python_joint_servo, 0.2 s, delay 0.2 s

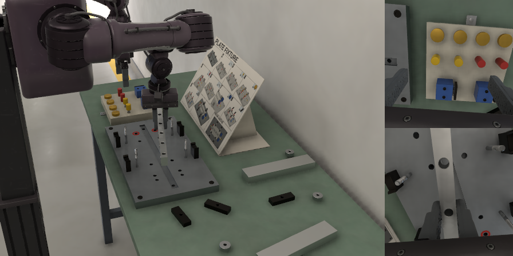R joints 87 -3 -113 93 -67 -4 -71, 351 75 136, -1 0 -100, -97 22 1, 19. L joints 91 96 -114 121 -70 -12 112, 301 411 167, 0 0 -100, 1 100 0, 110. Torso joints 917. Base. Camera -20 -1312 963, 28 82 -50, 95 -33 0
right.servo_j([1.516, -0.059, -1.977, 1.616, -1.171, -0.070, -1.246])
right.gripper.move(0.019)
left.servo_j([1.585, 1.684, -1.982, 2.114, -1.223, -0.205, 1.960])
left.gripper.move(0.110)
torso.move(0.917)
base.move(0.000, 0.000, 0.000)

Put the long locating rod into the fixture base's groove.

right.servo_j([1.430, -0.269, -2.014, 1.379, -1.137, -0.057, -1.484])
right.gripper.move(0.000)
left.servo_j([1.585, 1.681, -1.982, 2.115, -1.224, -0.206, 1.964])
